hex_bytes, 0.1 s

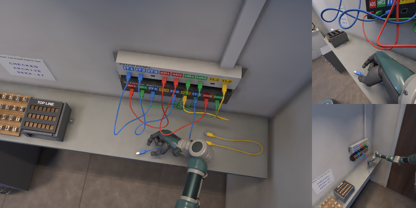R -16 1159 288, -66 70 -26, -37 0 93, 14, tips 15 26 125, 15 67 125, 6 43 74, -10 40 66, -21 39 59. Base. Camera 2076, 0 93 38, 100 0 0

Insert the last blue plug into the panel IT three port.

7EA81487A7EB804812DB7800800800800800800800800800800800800800800800800800800
